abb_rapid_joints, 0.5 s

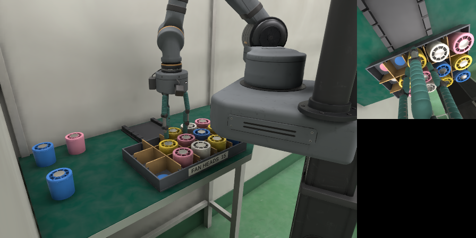R joints 67 -98 33 134 -6 15 31, 354 -3 65, 0 -1 -100, -2 -100 1, 64. Torso joints 781. Base. Camera -38 618 389, 48 -80 -36, -86 -51 -1
MoveAbsJ [66.7,-98.4,33.1,134.0,-5.9,15.1,31.3], vmax, fine, tool0;
g_MoveTo 64.0;
Set_torso [781.0];
Set_base [0.0,0.0,0.0];

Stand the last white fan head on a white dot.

MoveAbsJ [65.4,-95.5,22.2,135.7,-7.7,25.6,26.4], vmax, fine, tool0;
g_MoveTo 72.0;
